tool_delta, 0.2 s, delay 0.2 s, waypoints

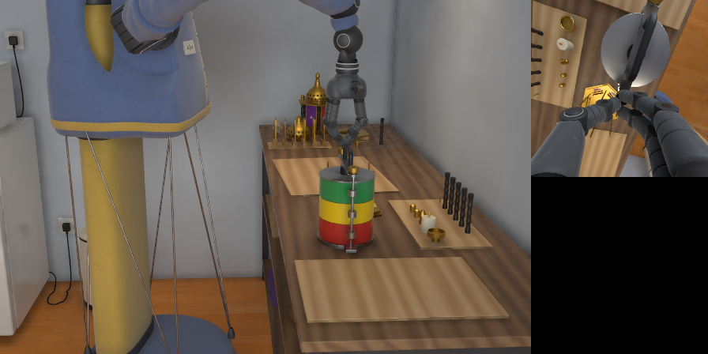R 216 420 1757, 0 100 0, -96 0 -28, 0, tips 0 -9 176, 15 8 178, -15 6 178. Base. Camera 677, 0 29 96, 100 0 0

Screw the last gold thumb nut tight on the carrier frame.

R499500500500500461501t500507497i500495498m500495497 B500500500
